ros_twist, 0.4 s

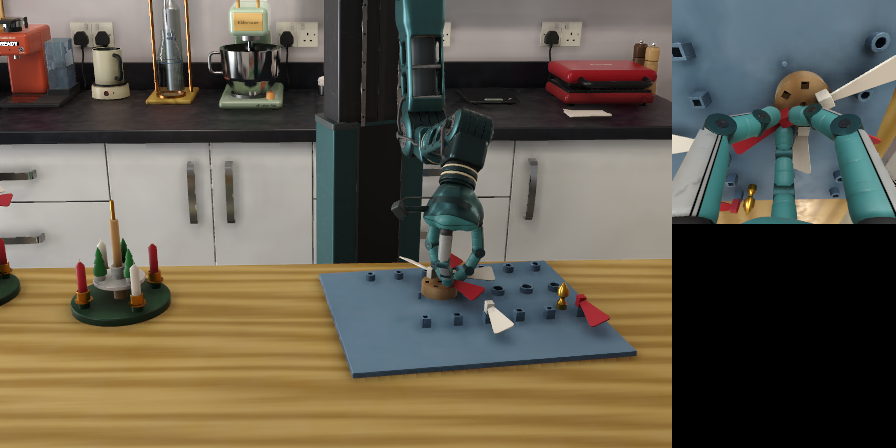R 454 -129 51, 0 0 -100, -68 73 0, 10, tips 0 -13 152, 12 7 152, -11 6 152. Base. Camera 1500 -803 600, -86 38 -35, 40 92 1

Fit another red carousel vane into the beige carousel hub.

twist: {linear: {x: -0.004, y: 0.011, z: -0.002}, angular: {x: -0.01, y: 0.01, z: 0.50}}
gripper: {position: 0.000}
thumb: {thumb_x: 0.000, thumb_y: 0.000, thumb_z: 0.000}
index: {index_x: 0.000, index_y: 0.000, index_z: 0.000}
middle: {middle_x: 0.000, middle_y: 0.000, middle_z: 0.000}
cmd_vel: {linear: {x: 0.000, y: 0.000}, angular: {z: 0.000}}
